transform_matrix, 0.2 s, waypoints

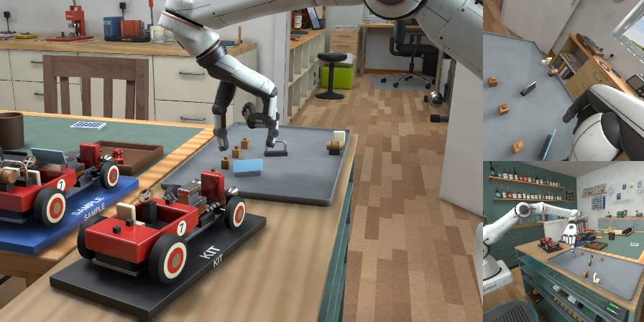R 642 -242 835, -1 1 -100, -83 -55 1, 55, tips 21 14 177, 21 119 178, 9 62 106, -14 57 94, -30 56 84. Base. Camera 317 824 1137, 29 -91 -30, -95 -31 1
matrix: 0.551 -0.835 -0.011 0.642 -0.835 -0.551 0.006 -0.242 -0.011 0.006 -1.000 0.835; gripper: 0.055; thumb: 0.021 0.014 0.177; index: 0.021 0.119 0.178; middle: 0.009 0.062 0.106; ring: -0.014 0.057 0.094; little: -0.030 0.056 0.084
base: 0.000 0.000 0.000

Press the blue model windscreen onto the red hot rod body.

matrix: 0.550 -0.835 -0.008 0.642 -0.835 -0.550 0.004 -0.242 -0.008 0.005 -1.000 0.825; middle: 0.009 0.062 0.105; little: -0.030 0.055 0.084
